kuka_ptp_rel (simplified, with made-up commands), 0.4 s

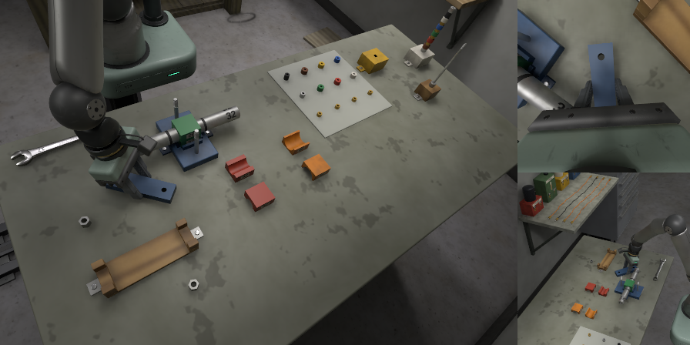R joints 5 25 -21 117 40 40 -101, 495 -124 17, 21 21 -96, 72 -70 0, 40. Torso joints 498. Camera 861 -184 631, -37 41 -83, 54 82 17

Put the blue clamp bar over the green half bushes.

PTP_REL {A1 -2.53, A2 -4.87, A3 -2.46, A4 -1.62, A5 -5.64, A6 4.84, A7 6.81}
GRIP(29.5)
